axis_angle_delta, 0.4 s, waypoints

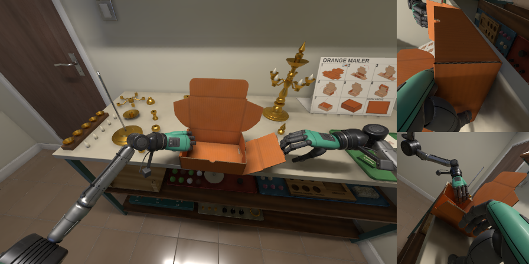R 504 -277 887, 1 57 -82, 3 82 57, 47, tips 15 16 124, 21 77 125, 4 77 125, -12 78 122, -28 81 109. L 555 113 849, 72 -9 -69, 4 100 -9, 4, tips 14 -36 123, 21 -55 124, 4 -57 125, -12 -58 122, -28 -60 110. Base. Head 7 33. Camera 150 10 1287, 75 10 -66, 11 -99 -2

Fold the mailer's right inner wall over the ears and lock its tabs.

right position: 0.1 5.6 0.9; rotation: 0.95 0.23 -0.22 0.9; gripper: 4.7; thumb: 0.0 0.0 0.0; index: 0.0 0.0 0.0; middle: 0.0 0.0 0.0; ring: 0.0 0.0 0.0; little: 0.0 -0.1 0.0
left position: 0.0 0.0 -0.6; rotation: 0.03 -1.00 -0.06 1.1; gripper: 0.0; thumb: 0.2 -1.9 -0.8; index: 0.0 0.9 -0.4; middle: 0.0 0.5 -0.2; ring: 0.0 0.3 -0.1; little: 0.0 0.1 0.0
